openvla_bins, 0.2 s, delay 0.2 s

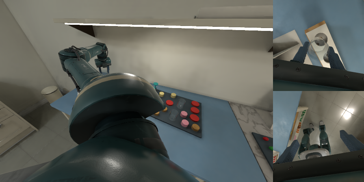R 321 217 -3, 0 78 63, 25 61 -75, 110. L -272 -161 775, -15 63 77, 86 -29 41, 51. Base. Head 75 39. Camera 571, 0 -78 -62

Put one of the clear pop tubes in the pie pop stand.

128 128 128 128 128 128 255 128 128 129 128 128 128 104 128 128 128 128 128
